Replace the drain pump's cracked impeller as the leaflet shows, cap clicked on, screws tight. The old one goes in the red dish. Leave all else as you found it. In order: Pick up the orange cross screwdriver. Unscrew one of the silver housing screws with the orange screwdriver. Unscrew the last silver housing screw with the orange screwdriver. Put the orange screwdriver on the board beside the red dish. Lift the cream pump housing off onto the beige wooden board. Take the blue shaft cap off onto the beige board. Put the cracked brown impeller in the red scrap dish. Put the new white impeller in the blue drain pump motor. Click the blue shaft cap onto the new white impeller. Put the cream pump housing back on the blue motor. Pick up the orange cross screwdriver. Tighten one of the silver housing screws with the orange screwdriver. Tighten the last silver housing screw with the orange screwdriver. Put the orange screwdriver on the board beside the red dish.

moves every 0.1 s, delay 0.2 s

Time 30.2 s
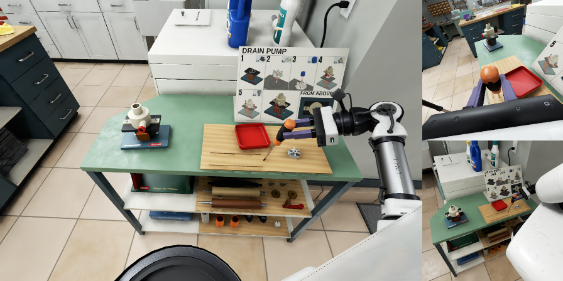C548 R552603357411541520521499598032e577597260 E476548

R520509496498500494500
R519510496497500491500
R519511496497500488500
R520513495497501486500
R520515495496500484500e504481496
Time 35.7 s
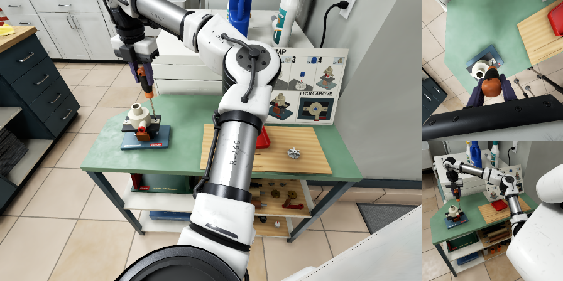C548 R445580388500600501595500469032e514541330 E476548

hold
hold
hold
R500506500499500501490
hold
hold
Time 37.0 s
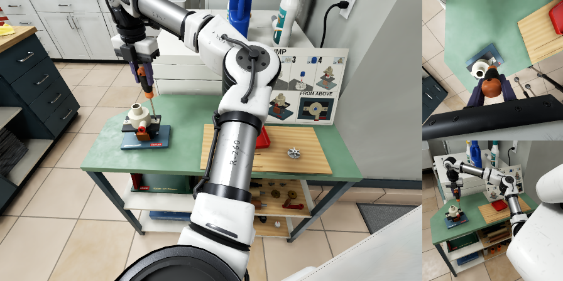C548 R445580387499600501596501472031e514542330 E476548

R501503501501443501500
R502503501501443502500
R502503502501443502500
R501503502501443501500
R500503503501443501500
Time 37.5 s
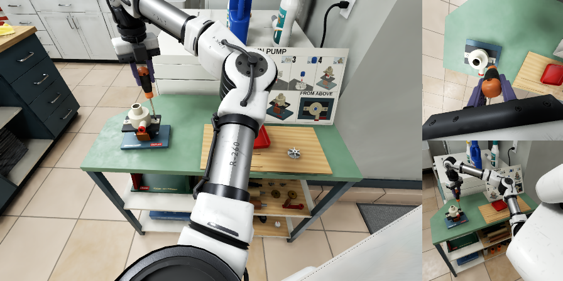C548 R446580388500600500577500564031e514545331 E476548

R500503503501443502500
R500503503501443502500e502498499
R499503503501443502500
R499503503501443502500
R498503503501443502500
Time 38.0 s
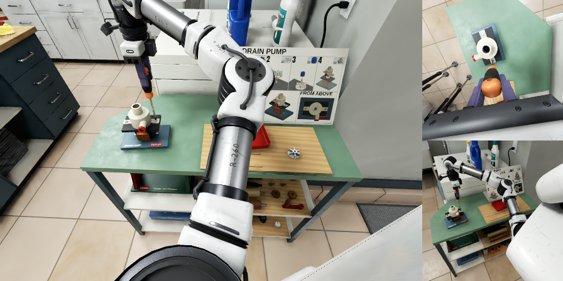C548 R447580389501600500486500599031e513546332 E476548

R498503502501443502500
R497503502501443502500e500497499
R497503502501443502500
R497503501500443502500
R496503501500443502500
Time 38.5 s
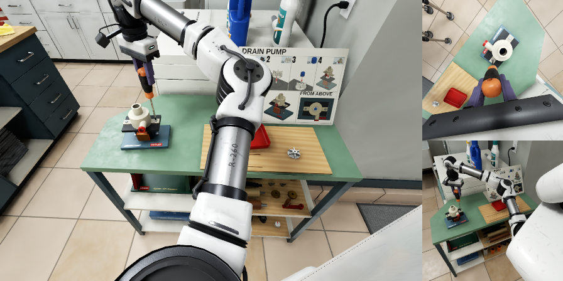C548 R446580390501600500409501541031e512546332 E476548

R496503500500443502500
R497503499500446502500
R498503499500465502500
hold
R499503500499497501500
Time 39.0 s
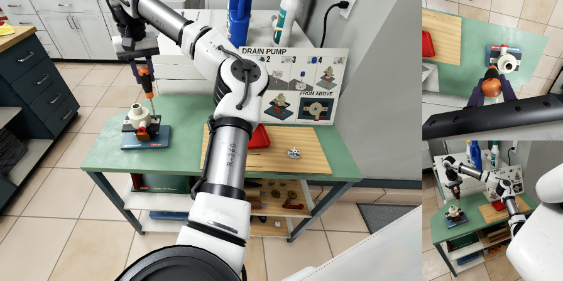C548 R445580390501600501415501448031e511549333 E476548

hold
hold
R500500501
R502497502499504501500
R503497502499525501500
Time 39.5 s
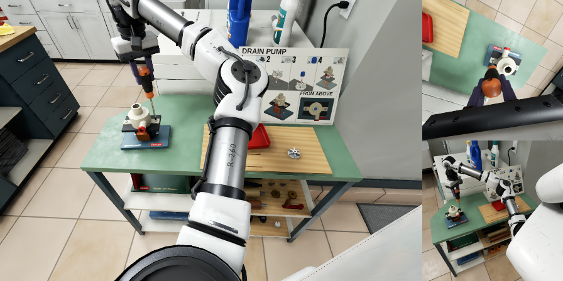C548 R445580390501600500418501443031e511549333 E476548

R503498500500548500500
R503499499500560499500
R502500499499562499500
R502500498499562499500
R502500498499562499500e503490496
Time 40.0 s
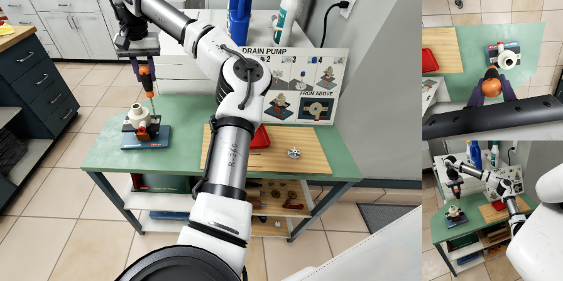C548 R447579390500600500400500507031e513546332 E476548

R502499498499562499500
R501499497499562499500
R500500497499562499500
R499499497499563499500
R499499497499563500500
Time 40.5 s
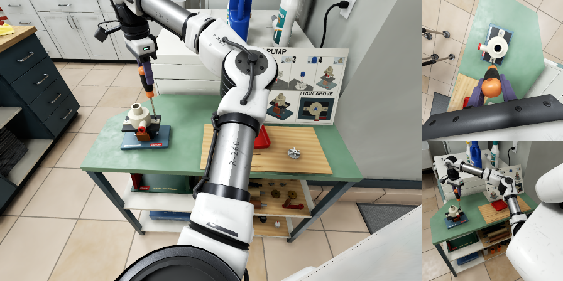C548 R447579389500600500462500593031e514542330 E476548

R498499498499562499500
R498500498499562499500
R497500498499563499500
R497500499500563499500
R497499500499562499500e497497499
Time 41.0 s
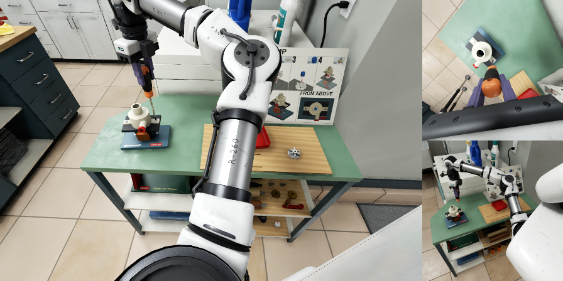C548 R447579388500600500567500574031e514537328 E476548

R497499501499562499500
R498501501499562499500e497500501
R498500501499562499500e498503502
R498500502499563499500
R498503503499563499500e497500501
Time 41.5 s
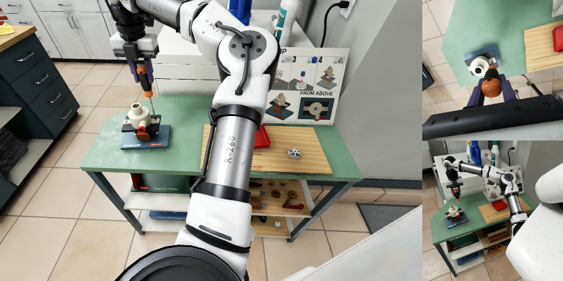C548 R445579388500600500596500473031e512535328 E476548

R499504502499558499500e499504502
R500504502500537500500e501506503
R500503501500511500500
R500503500500478501500
R500503498501453501500
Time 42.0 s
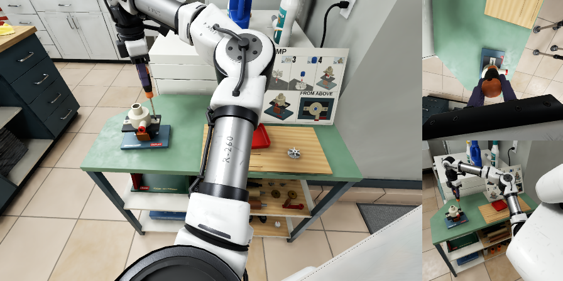C548 R445580389500600500539500408031e511536329 E476548

R501503498501440501500
R502503498501436502500
R503503499501436502500
R503503499501436502500e506506501
R503503500501436501500
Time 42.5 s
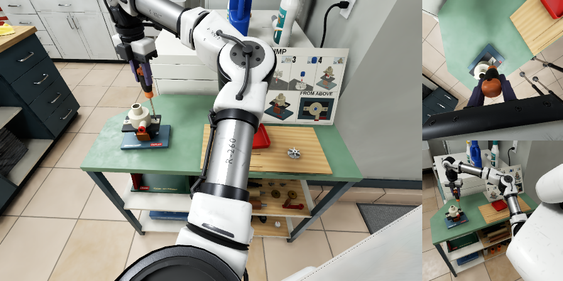C548 R445580388500600500596500471031e513541330 E476548

R502503500501436501500
R503503501501437501500
R503503501501437501500
R503503502501436501500
R502503503500436501500
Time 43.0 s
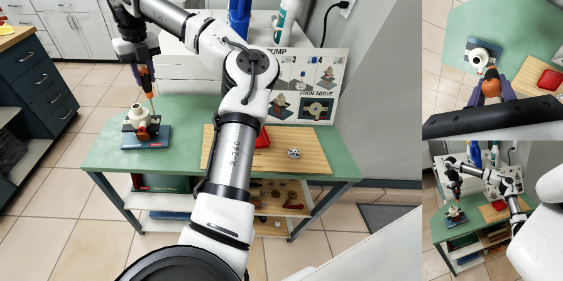C548 R447580388500600500568500573031e515544331 E476548

R501503503500436501500
R501503503501436501500
R500503503501436501500
R500503503501437501500e499496499
R499503503501437501500
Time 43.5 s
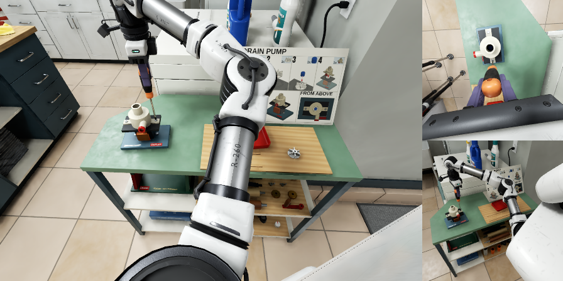C548 R447580389500600500464500593031e514548332 E476548

R499503503501436501500
R498503503501436500500
R498503502501436501500
R498503501501436501500
R498503501501441501500
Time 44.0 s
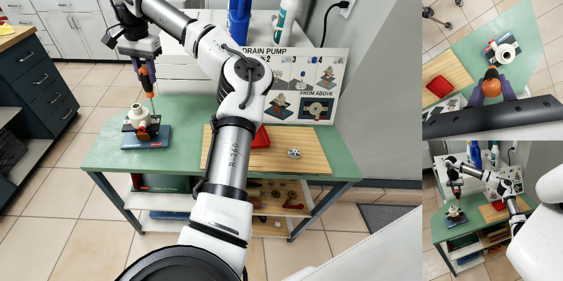C548 R446579390500600500400500509031e512548333 E476548

R498503501501462500500
R499503501500484500500
hold
hold
R500500500
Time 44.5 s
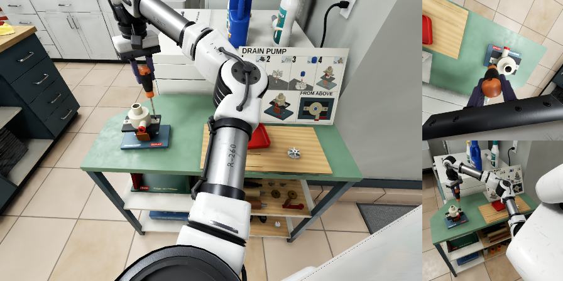C548 R446579390500600499417499445031e511549333 E476548

R500497500500503500500
R501497500500524499500
R503498500500547499500
R504500499500559499500
R503500499499562500500
